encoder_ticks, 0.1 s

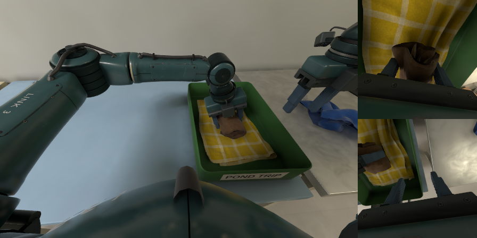R joints 118 67 -97 114 -71 103 -138, 378 -299 956, -1 0 -100, 12 -99 0, 60. L joints 93 2 -93 85 95 -66 87, 423 -152 837, 3 -37 -93, 7 -93 37, 66. Torso joints 253. Base. Head 3 47. Camera 109 4 1180, 68 4 -73, 5 -100 0
3389,2810,950,3350,1236,3221,482,60,3109,2068,987,3012,3125,1301,3037,66,253,0,0,2048,2082,2582

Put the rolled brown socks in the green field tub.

3389,2809,950,3350,1236,3221,482,60,3114,2073,992,3017,3129,1295,3038,95,253,0,0,2048,2082,2582
